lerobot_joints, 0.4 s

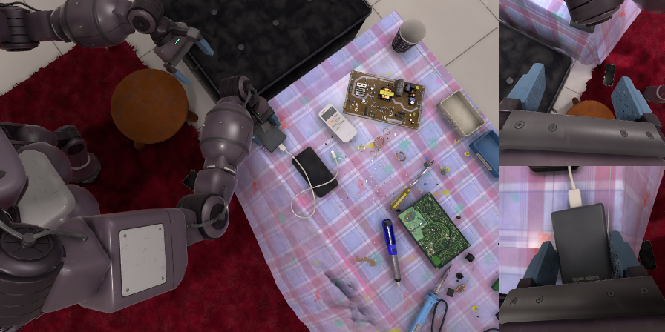R joints 77 28 -43 68 2 -101 -55, 745 -198 22, 12 -64 -76, -98 -17 0, 68. L joints 58 27 -18 105 50 -67 143, 681 31 150, 21 -68 -70, -95 -30 1, 90. Torso joints 13. Camera 563 -362 1058, 8 10 -99, 80 -59 0
{"right_j1.pos": 77.4, "right_j2.pos": 28.5, "right_j3.pos": -42.7, "right_j4.pos": 68.2, "right_j5.pos": 2.4, "right_j6.pos": -100.9, "right_j7.pos": -54.5, "right_grip.pos": 72, "left_j1.pos": 58.1, "left_j2.pos": 27.4, "left_j3.pos": -18.1, "left_j4.pos": 105.0, "left_j5.pos": 50.1, "left_j6.pos": -67.2, "left_j7.pos": 143.3, "left_grip.pos": 95, "t1.pos": 13.2}

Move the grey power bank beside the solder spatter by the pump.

{"right_j1.pos": 76.7, "right_j2.pos": 32.1, "right_j3.pos": -39.7, "right_j4.pos": 73.2, "right_j5.pos": 4.1, "right_j6.pos": -104.8, "right_j7.pos": -55.3, "right_grip.pos": 60, "left_j1.pos": 58.1, "left_j2.pos": 27.4, "left_j3.pos": -18.1, "left_j4.pos": 105.0, "left_j5.pos": 50.1, "left_j6.pos": -67.2, "left_j7.pos": 143.3, "left_grip.pos": 95, "t1.pos": 13.3}
